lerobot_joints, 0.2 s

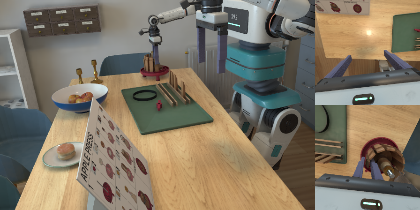R joints 64 95 -76 86 -87 79 -5, 331 -619 122, -1 0 -100, -7 -100 0, 23. L joints 117 60 -90 101 108 -110 44, 420 320 356, 0 0 -100, 0 -100 0, 128. Torso joints 376. Base. Camera 863 1198 640, -25 -88 -40, -95 30 -6
{"right_j1.pos": 64.0, "right_j2.pos": 95.0, "right_j3.pos": -75.6, "right_j4.pos": 85.8, "right_j5.pos": -87.1, "right_j6.pos": 79.0, "right_j7.pos": -5.3, "right_grip.pos": 18, "left_j1.pos": 116.7, "left_j2.pos": 60.1, "left_j3.pos": -90.3, "left_j4.pos": 100.6, "left_j5.pos": 108.0, "left_j6.pos": -109.6, "left_j7.pos": 43.8, "left_grip.pos": 100, "t1.pos": 376.1, "forward.pos": 0.0, "left.pos": 0.0, "turn_left.pos": 0.0}

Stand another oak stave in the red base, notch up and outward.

{"right_j1.pos": 64.7, "right_j2.pos": 95.4, "right_j3.pos": -74.3, "right_j4.pos": 86.2, "right_j5.pos": -87.2, "right_j6.pos": 81.0, "right_j7.pos": -5.2, "right_grip.pos": 18, "left_j1.pos": 116.7, "left_j2.pos": 60.1, "left_j3.pos": -90.3, "left_j4.pos": 100.7, "left_j5.pos": 108.0, "left_j6.pos": -109.6, "left_j7.pos": 43.8, "left_grip.pos": 100, "t1.pos": 376.2, "forward.pos": -0.1, "left.pos": 0.0, "turn_left.pos": 0.0}
